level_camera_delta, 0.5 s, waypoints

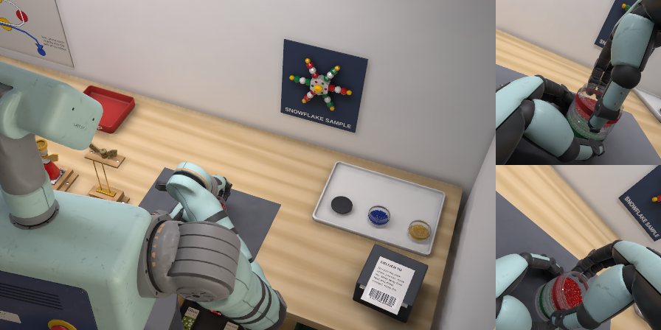R -85 1100 873, 0 100 0, 53 0 85, 47, tips 12 7 104, 18 66 106, 4 67 105. L -86 1133 869, 94 34 -4, -5 1 -100, 43, tips 13 -12 105, 17 -67 105, 4 -68 105. Base. Camera 1154, -1 74 67, 100 1 0

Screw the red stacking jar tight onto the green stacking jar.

R499500497499396501509t500498500i500508500m500506500 L501502500499500500486t501462487i499525493m499514497 B500500500
